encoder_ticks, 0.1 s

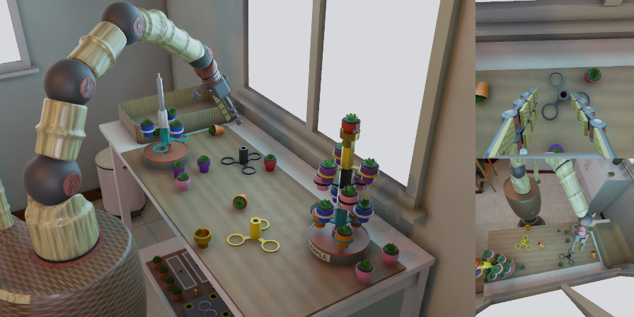R joints -11 28 29 67 -24 36 50, 819 90 202, 41 -16 -90, -37 -93 0, 54. Torso joints 237. Base. Camera -475 -963 992, 68 54 -50, 62 -79 -2
1920,2371,2375,2809,1773,2456,2618,54,237,0,0,2048

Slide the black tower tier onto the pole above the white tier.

1959,2359,2414,2863,1787,2308,2473,54,237,0,0,2048
